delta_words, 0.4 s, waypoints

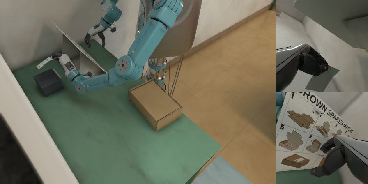R -234 687 991, -5 100 -1, -100 -5 -6, 65, tips 15 7 125, 21 87 125, 4 87 126. L -416 653 831, -79 18 59, 14 98 -11, 0, tips 16 -40 124, 22 -51 125, 4 -53 125. Base. Camera 849, 1 74 67, 100 -2 0

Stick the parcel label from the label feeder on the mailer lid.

R right 0 open 1t500500500i500500500m501500500 L right 6 up 5 near 26 tipnear 3 ccw 2 tipright 4t502493498i499505498m500501499 B500500500
